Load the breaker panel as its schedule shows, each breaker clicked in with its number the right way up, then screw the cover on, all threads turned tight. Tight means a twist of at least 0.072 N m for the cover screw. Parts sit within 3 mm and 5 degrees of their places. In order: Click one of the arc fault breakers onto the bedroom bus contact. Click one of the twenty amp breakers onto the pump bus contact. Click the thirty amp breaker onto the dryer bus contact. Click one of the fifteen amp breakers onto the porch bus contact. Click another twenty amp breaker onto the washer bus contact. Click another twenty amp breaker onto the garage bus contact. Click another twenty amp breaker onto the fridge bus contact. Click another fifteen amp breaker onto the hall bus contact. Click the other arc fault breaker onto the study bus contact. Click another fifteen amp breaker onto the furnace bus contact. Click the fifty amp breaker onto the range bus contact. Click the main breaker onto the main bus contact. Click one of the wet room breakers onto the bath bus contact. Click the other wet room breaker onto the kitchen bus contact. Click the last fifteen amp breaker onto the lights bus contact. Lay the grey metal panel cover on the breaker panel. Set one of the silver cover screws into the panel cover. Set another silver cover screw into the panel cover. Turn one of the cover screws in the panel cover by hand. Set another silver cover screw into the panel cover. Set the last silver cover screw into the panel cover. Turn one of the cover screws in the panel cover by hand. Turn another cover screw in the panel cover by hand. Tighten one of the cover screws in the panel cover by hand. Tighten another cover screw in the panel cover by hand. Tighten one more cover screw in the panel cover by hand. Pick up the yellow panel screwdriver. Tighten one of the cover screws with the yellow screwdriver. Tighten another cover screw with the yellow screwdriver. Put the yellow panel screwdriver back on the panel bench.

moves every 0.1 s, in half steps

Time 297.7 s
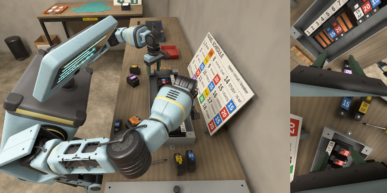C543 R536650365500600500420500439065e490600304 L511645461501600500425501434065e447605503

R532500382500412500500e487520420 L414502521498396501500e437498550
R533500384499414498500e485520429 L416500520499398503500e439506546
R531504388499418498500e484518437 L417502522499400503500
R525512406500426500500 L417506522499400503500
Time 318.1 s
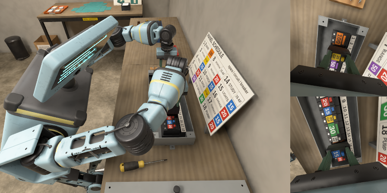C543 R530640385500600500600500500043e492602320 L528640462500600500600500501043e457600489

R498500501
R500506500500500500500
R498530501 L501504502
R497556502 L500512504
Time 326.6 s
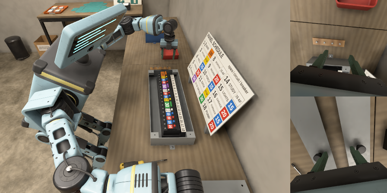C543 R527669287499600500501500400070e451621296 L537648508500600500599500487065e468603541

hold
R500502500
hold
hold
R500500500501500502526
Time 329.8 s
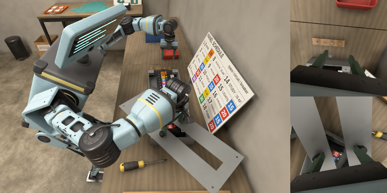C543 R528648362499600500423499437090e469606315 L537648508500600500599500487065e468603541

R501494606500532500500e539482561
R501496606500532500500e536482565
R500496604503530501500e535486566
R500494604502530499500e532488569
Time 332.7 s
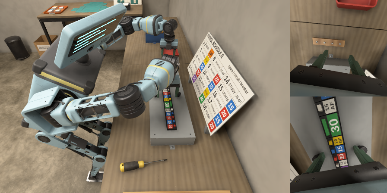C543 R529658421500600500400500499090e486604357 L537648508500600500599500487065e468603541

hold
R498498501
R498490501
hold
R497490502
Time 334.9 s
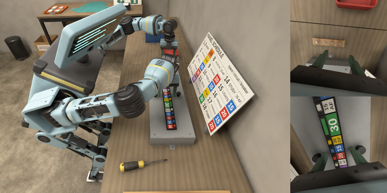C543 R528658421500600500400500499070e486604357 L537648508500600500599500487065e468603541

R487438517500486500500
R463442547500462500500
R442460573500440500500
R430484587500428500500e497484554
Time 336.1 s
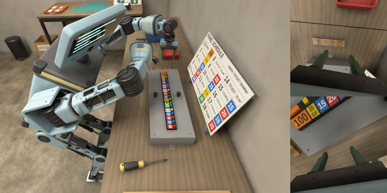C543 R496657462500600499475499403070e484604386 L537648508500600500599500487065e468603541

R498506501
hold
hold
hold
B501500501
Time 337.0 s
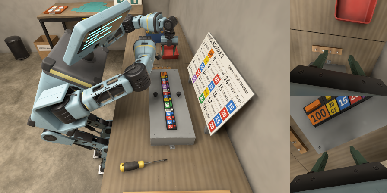C543 R501657474501600500481500402070e492605395 L539648523500600500600500493065e469603550

B539532543
B540533545
B537530542
B531525536
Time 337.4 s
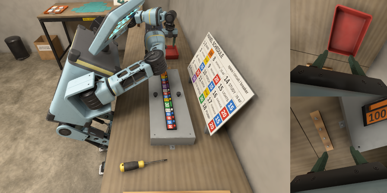C543 R511657503500600500494500400070e512605423 L542648556500600500600500506065e469603573

B522518526
B512509513
hold
hold
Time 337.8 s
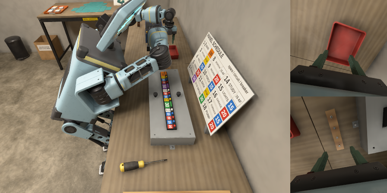C543 R513657512500600499498499400070e518605435 L542648566500600500600500510065e468603583

hold
hold
hold
hold
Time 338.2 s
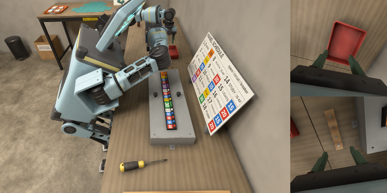C543 R513657511500600500498500400070e518605434 L542648565500600500600500510065e468603582

hold
R500500500500500500460
R500500500500500500460
R500500500500500500460
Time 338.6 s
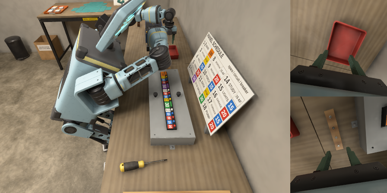C543 R513657511500600500498500400041e518605434 L542648565500600500600500510065e468603582

R500500500500500500471
hold
hold
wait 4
R500508500
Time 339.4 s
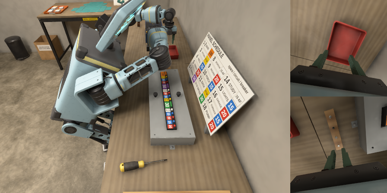C543 R513657511500600500498500400020e518605434 L542648565500600500600500510065e468603582

R502536499
R502560499
R502554499
R503534501
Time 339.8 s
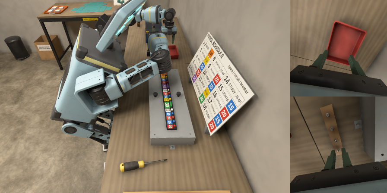C543 R513667511500600500498500400020e520610434 L542648565500600500600500510065e468603582

R500518500
R498510501
hold
R500502500
hold
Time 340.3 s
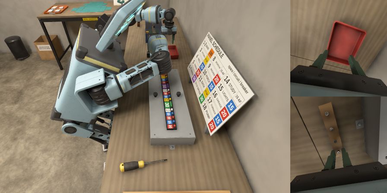C543 R513669511500600500498500400020e520612434 L542648565500600500600500510065e468603582

hold
R500500500501500502480 L500500500500500500460
L500500500500500500460
R500500500500500500500 L500500500500500500463
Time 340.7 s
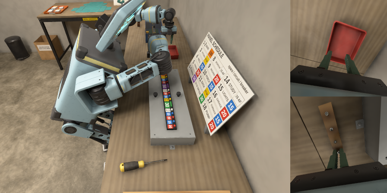C543 R513669511500600500498500400008e520612434 L542648565500600500600500510035e468603582

hold
hold
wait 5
R500492500
R501460497
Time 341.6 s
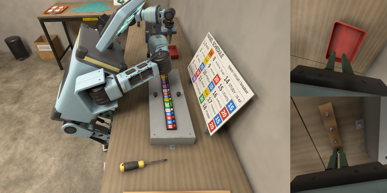C543 R513669511500600500498500400008e520612434 L542648565500600500600500510020e468603582

R504428488500494500500e495456484 L500498493500502500500
R511412458500474500500 L498486468500512500500
R518416427500452500500 L495478437500524500500
R525436398500434500500 L494490402500540500500
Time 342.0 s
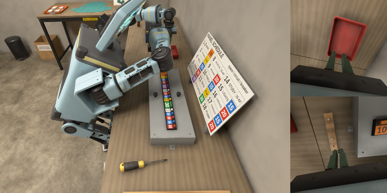C543 R514654505500600500511500401008e521603426 L542646561500600500600500504020e469602581

R529460382499422498500 L494508378500550500500e528492470
R530480376499416498500 L493516367501556502500e536492460
R531492374500416500500 L492516365498556501500e542496454
R531498374498416501500 L492526368498556501500e544504450
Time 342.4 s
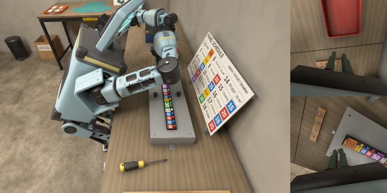C543 R521646477500600501569500427008e527605401 L540648531500600500593500462020e476601573

R531502374497416499500 L492540379498554501500e544512450
R531502374499416498500 L494556412498548501500
R531500374499418498500e476512380 L496560446500538500500
R531502374497418499500e464506381 L498542475500522500500
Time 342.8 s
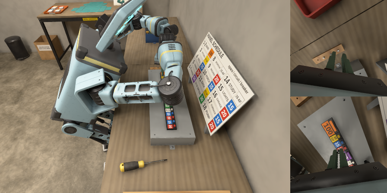C543 R527646450500600501598500481008e525611375 L539659511500600500574500432020e484605565

R531500374499416498500e458514389
R529500375499416498500e453526392 L500500500
R530500376499416498500
R530502376497418499500
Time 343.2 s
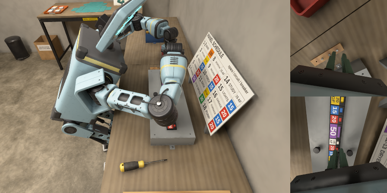C543 R534646423500600501591500541008e515615352 L539660510500600500571500430020e484606565

R530502379497418499500
R529500382499420498500
R529498385499422498500e440512439
R528498387499424498500
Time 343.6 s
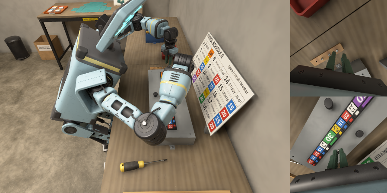C543 R540646397500600500554500584008e502620337 L539660510500600500571500430020e484606565

R528500392499426498500
R527502390499426498500
R527500390499426498500
R527500393499428498500
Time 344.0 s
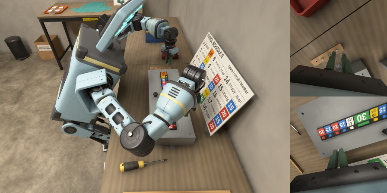C543 R545646374500600501503499600008e492623328 L539660510500600500571500430020e484606565

R525504401497434499500
R518508424497448499500
R510512463499470498500
R504514491
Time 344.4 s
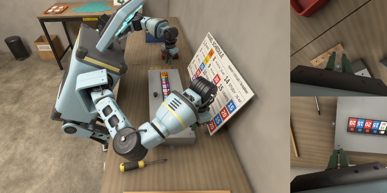C543 R549648358500600500467500594008e487625325 L539660510500600500571500430020e484606565

R501514502
R501510502
hold
hold
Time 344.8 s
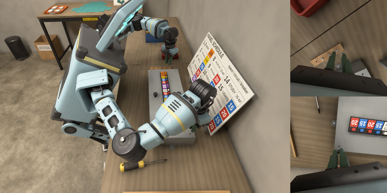C543 R549650358500600500466500594008e487625325 L539660510500600500571500430020e484606565

hold
R497504502 L497518507
R494508502 L495534510
R494516502 L496536509
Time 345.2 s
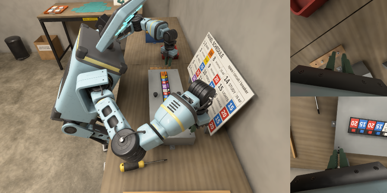C543 R548651358500600500466500594008e486625325 L538665512500600500571500430020e484608566

R498522501 L498528504
R500522500 L500520500
R500516500 L500512500
R500514500
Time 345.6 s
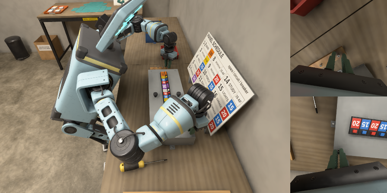C543 R548655358500600500466500594008e485626324 L538668512500600500571500430020e484610567

R500516500
L500500500
R500510500
hold
hold
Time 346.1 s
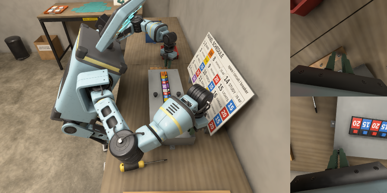C543 R548656358501600500466500594008e484626324 L538669512500600500572500430020e484610567

L502500499498500501480
hold
hold
hold
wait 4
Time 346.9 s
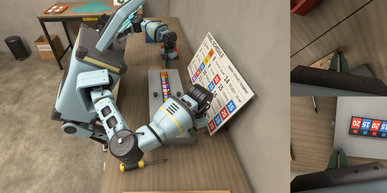C543 R548656358501600500466500594008e484626324 L538669512500600499572500430008e484610567

R501508497 L499484498
R502506496 L498454497e495474496
R501504494 L486430485e492456491
R500504496 L466422465
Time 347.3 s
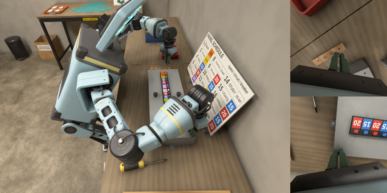C543 R549656358500600500466500594008e484626324 L537660511500600499572500430008e483605566

R497500499 L442434447
R496498500 L425454434501502502500
R497498502 L418472427501504502500
R496500505 L417482425e500470478
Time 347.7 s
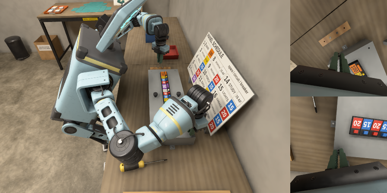C543 R548656358501600500466500594008e484627324 L520649495500600500570500429008e482598563

L423488431500502500500e501470476
R498500504 L434490440e503474472
R499500503 L454498461
R501500502 L479508482
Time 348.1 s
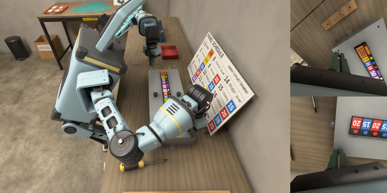C543 R548656358500600500466500594008e484626324 L508648484500600501570500428008e483592557

R503500501 L496514498
L500514500
R501500497 L500510500
R500500496
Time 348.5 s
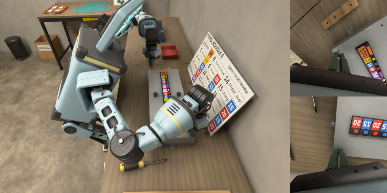C543 R549656358500600500466500594008e484626324 L508650484500600500570500428008e484594557

hold
R499500498
hold
R498504501
hold
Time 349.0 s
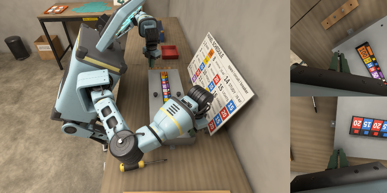C543 R548657358500600500466500594008e484626324 L508650484500600500570500428008e484594557

hold
hold
R498506501 L500502500
R500512500500508500500 L499506498
R500510500500550500500 L499512498
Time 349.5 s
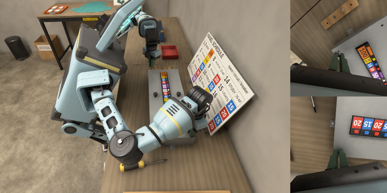C543 R548658358500600500468500595008e484627323 L508651484500600500570500428008e484594557

R499504503500594500500 L500514500
R498502501501616502500e499496498 L500514500
R500502500501620502500 L500514500
R500502500501620502500 L500516500
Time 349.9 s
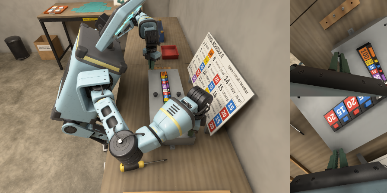C543 R548658358500600500533500594008e484626324 L508653484500600500570500428008e484595557

R500502500500622500500 L500518500
R499502498502622499500 L500510500
R499502498503620501500
R499502498501620502500e497494499 Le499500498
